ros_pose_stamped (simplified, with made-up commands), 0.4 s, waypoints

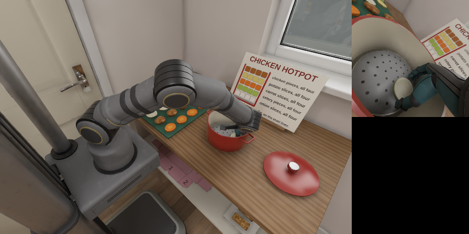R 506 -219 32, 0 -1 -100, 88 47 0, 62, tips 13 2 105, 18 76 106, 3 77 106. Base. Camera -33 -431 625, 49 56 -67, 72 -69 -4
pose: {position: {x: 0.5064, y: -0.2186, z: 0.0324}, orientation: {x: 0.514, y: 0.858, z: -0.002, w: 0.002}}
gripper: {position: 0.0619}
thumb: {thumb_x: 0.0126, thumb_y: 0.0020, thumb_z: 0.1048}
index: {index_x: 0.0178, index_y: 0.0763, index_z: 0.1058}
middle: {middle_x: 0.0032, middle_y: 0.0767, middle_z: 0.1056}
base: {forward: 0.0000, left: 0.0000, turn_left: 0.000}

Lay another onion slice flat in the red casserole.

pose: {position: {x: 0.4965, y: -0.1840, z: 0.1340}, orientation: {x: 0.507, y: 0.862, z: -0.002, w: 0.000}}
gripper: {position: 0.0625}
thumb: {thumb_x: 0.0127, thumb_y: 0.0024, thumb_z: 0.1047}
index: {index_x: 0.0178, index_y: 0.0760, index_z: 0.1057}
middle: {middle_x: 0.0033, middle_y: 0.0769, middle_z: 0.1056}
